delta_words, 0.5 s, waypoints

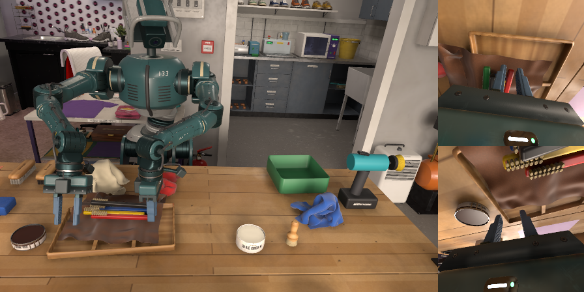R -379 546 646, 1 90 -44, 100 0 2, 38. L -165 570 715, 1 99 -10, 1 -10 -99, 21. Base. Camera 604, 2 43 90, 100 -6 0

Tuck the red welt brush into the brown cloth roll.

R right 0 L close 13 B500500500
